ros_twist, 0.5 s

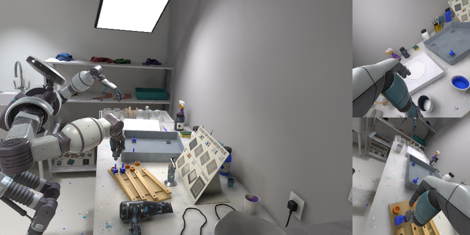R 553 -353 914, 1 0 -100, 46 89 0, 7, tips 22 38 152, 24 76 153, 8 54 91. L 564 463 1046, 0 0 -100, -99 17 0, 119, tips 21 14 152, 30 -130 154, 6 -130 154. Base. Camera 422 -1787 1560, 29 92 -27, 96 -28 8

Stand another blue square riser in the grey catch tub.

right_twist: {linear: {x: -0.018, y: -0.031, z: -0.039}, angular: {x: 0.00, y: 0.00, z: -0.03}}
right_gripper: {position: 0.019}
right_thumb: {thumb_x: 0.000, thumb_y: 0.000, thumb_z: 0.000}
right_index: {index_x: 0.000, index_y: 0.000, index_z: 0.000}
right_middle: {middle_x: 0.000, middle_y: 0.000, middle_z: 0.000}
left_twist: {linear: {x: 0.000, y: 0.000, z: 0.000}, angular: {x: 0.00, y: 0.00, z: 0.00}}
left_gripper: {position: 0.119}
left_thumb: {thumb_x: 0.000, thumb_y: 0.000, thumb_z: 0.000}
left_index: {index_x: 0.000, index_y: 0.000, index_z: 0.000}
left_middle: {middle_x: 0.000, middle_y: 0.000, middle_z: 0.000}
cmd_vel: {linear: {x: 0.000, y: 0.000}, angular: {z: 0.000}}
